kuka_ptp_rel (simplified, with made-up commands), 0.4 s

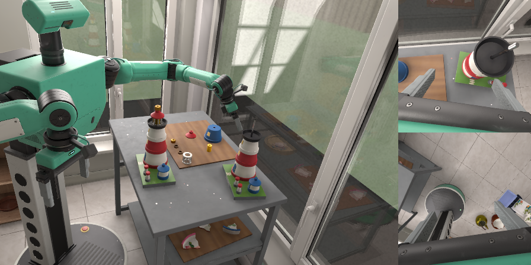R joints 142 73 -119 125 -67 99 -130, 413 -358 427, 0 0 -100, 0 -100 0, 110. L joints 67 68 -61 103 -121 85 62, 635 488 285, 40 24 -88, 51 -86 0, 110. Torso joints 711. Base. Camera 874 -805 945, -27 83 -50, 93 36 11

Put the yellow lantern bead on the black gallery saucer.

R: PTP_REL {A1 -0.09, A2 -0.09, A3 -0.04, A4 -0.12, A5 -0.03, A6 -0.07, A7 -0.06}
L: PTP_REL {A1 -7.44, A2 9.73, A3 -0.84, A4 4.61, A5 2.78, A6 -6.37, A7 3.57}
L: GRIP(43.7)
